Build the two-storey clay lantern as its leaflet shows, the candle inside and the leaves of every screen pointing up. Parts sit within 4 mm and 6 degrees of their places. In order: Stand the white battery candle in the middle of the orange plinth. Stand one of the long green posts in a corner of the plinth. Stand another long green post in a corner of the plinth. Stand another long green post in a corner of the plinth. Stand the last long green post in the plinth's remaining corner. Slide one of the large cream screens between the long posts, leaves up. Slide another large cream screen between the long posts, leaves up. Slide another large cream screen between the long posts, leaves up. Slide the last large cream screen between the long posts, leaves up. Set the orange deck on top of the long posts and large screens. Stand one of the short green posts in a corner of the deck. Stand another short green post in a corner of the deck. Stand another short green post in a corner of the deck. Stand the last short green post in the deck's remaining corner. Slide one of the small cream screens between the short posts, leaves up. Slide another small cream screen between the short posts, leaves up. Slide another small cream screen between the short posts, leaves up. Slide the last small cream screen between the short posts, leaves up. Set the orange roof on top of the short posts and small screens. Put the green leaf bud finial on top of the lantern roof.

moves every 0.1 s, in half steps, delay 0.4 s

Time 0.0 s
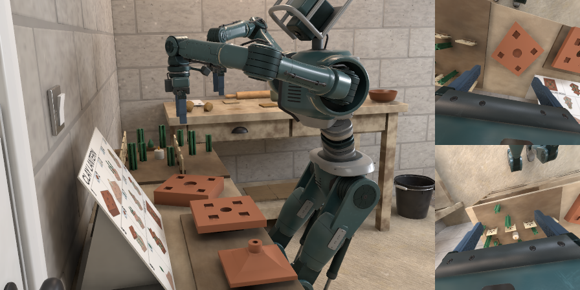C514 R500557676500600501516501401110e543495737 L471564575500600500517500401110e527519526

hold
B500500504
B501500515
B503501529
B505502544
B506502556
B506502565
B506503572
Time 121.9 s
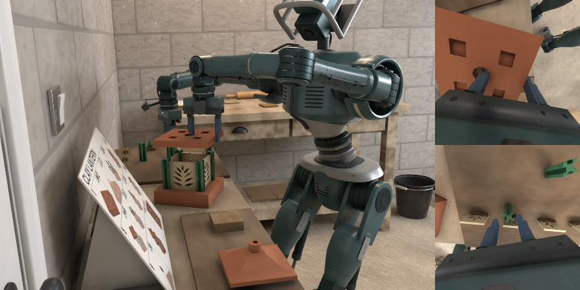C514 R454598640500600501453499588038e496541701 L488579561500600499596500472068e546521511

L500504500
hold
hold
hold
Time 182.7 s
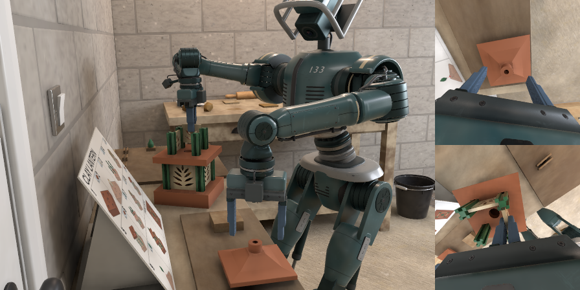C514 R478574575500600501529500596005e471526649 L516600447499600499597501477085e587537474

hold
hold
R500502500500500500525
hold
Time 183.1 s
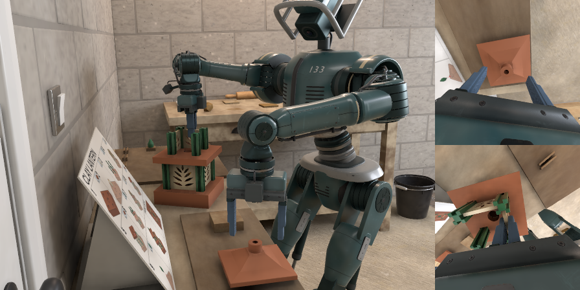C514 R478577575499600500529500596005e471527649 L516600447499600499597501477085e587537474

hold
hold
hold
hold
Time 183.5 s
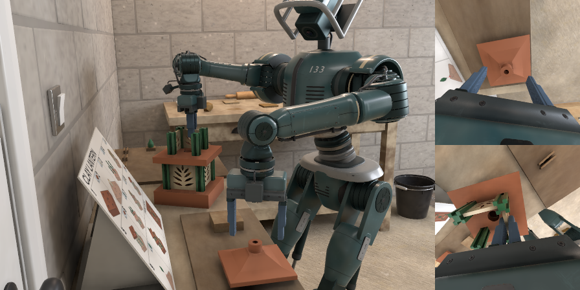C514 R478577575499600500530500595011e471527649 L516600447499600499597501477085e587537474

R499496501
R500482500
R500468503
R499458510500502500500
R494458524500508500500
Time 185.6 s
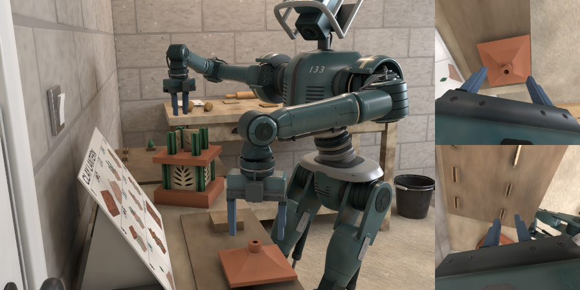C514 R464571640500600500581500558030e497537702 L516600447499600499597501477085e587537474

R482570580501530501500e549518523
R485580565501530501500e541510518
R491576543500526500500e528506511
R494564522500518500500
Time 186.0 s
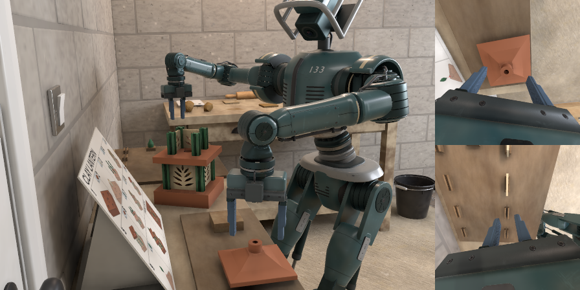C514 R460580662500600500593500537030e511542711 L516600447499600499597501477085e587537474

R496540507501510501500
R499524501
R501512499
R500508500
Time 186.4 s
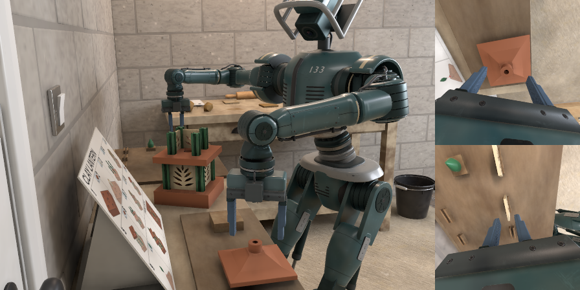C514 R457596674500600500598500519030e519545715 L516600447499600499597501477085e587537474

R500504500
hold
hold
hold
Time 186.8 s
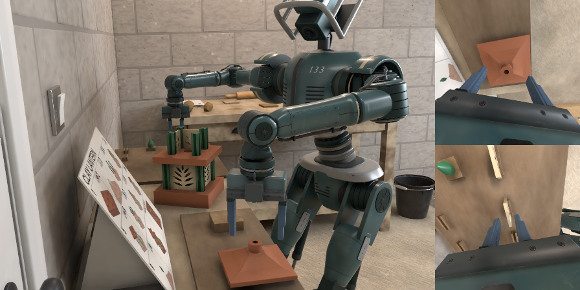C514 R457601674499600501599500516030e520545715 L516600447499600499597501477085e587537474

R500508500
R501516501
R501528501
R500534500
R499532499
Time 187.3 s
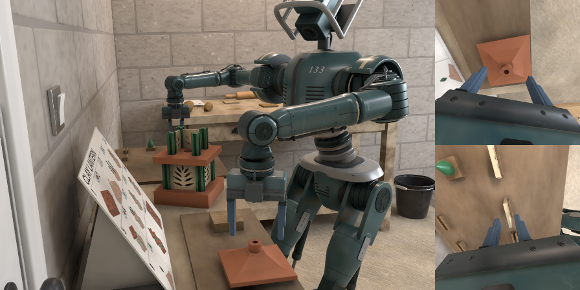C514 R457601674499600501599500516030e520545715 L516600447499600499597501477085e587537474

R500526500
R500516500
R500508500
hold
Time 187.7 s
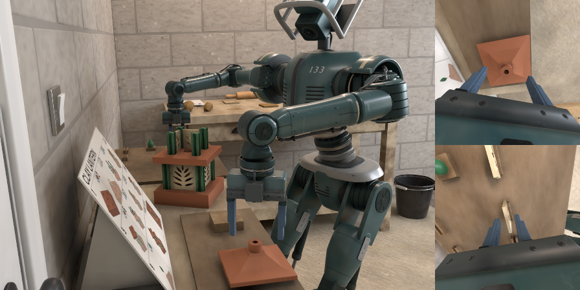C514 R457607674499600501599500516030e519544715 L516600447499600499597501477085e587537474

hold
hold
R500500500500500500476
hold
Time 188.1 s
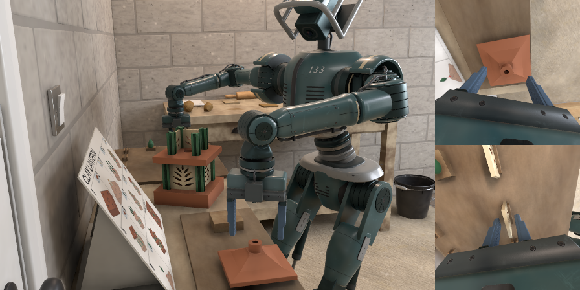C514 R457610674499600501599500516030e519544715 L516600447499600499597501477085e587537474

hold
hold
hold
R500500500500500500497
R500490500
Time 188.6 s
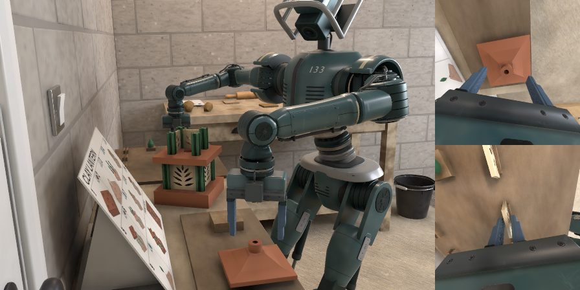C514 R457610674499600501599500516012e519544715 L516600447499600499597501477085e587537474

R500474500
R500448497499502501506
R501420493500506500500e504510501
R505402486500508500500
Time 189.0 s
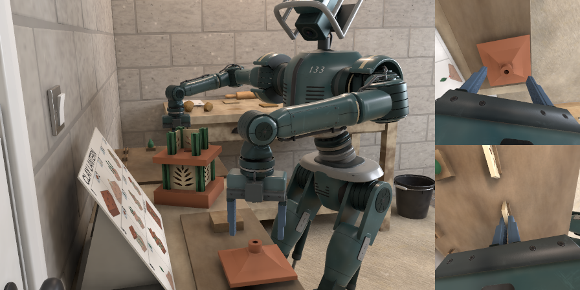C514 R457610674500600501599500516005e519544715 L516600447499600499597501477085e587537474

R507394474500510500500
R512396457500510497500
R514402443500510497500
R517412430501510499500
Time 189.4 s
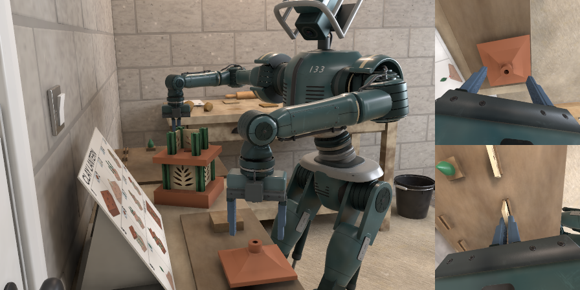C514 R457597673499600501599501513005e520545715 L516600447499600499597501477085e587537474

R521420420500510500500
R523432411499510499500
R525442407499510499500
R524450401499510499500
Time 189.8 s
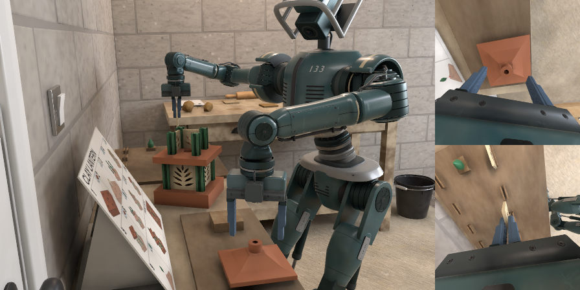C514 R460576664499600501600501506005e514543713 L516600447499600499597501477085e587537474

R525458397499510499500
R527464392500510500500
R527470392500512500500e441458425
R529474389499512499500e447454421
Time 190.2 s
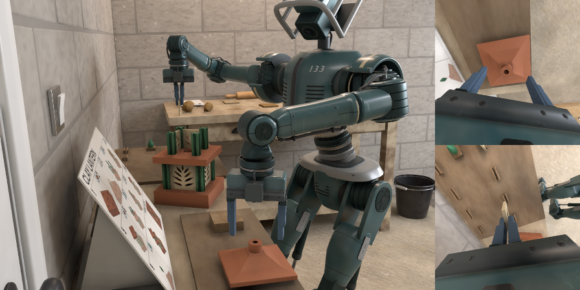C514 R464562645499600501600501498005e501538705 L516600447499600499597501477085e587537474

R528478391499510499500
R526484389499510499500
R528488388497510500500
R528490388497510500500
